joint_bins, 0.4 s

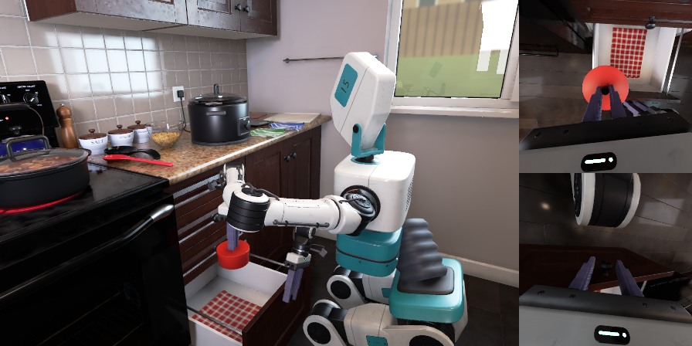R joints 38 11 -81 106 38 -75 90, 289 126 407, 6 42 -90, 4 90 42, 50. L joints 117 55 -109 112 101 -86 -118, 436 260 662, 7 1 -100, 15 -99 0, 16. Torso joints 21. Base. Camera -139 1048 1226, 48 -82 -31, -87 -50 -3

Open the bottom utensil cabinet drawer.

135 137 137 152 140 108 133 100 120 127 126 132 121 136 128 1 128 128 128 128
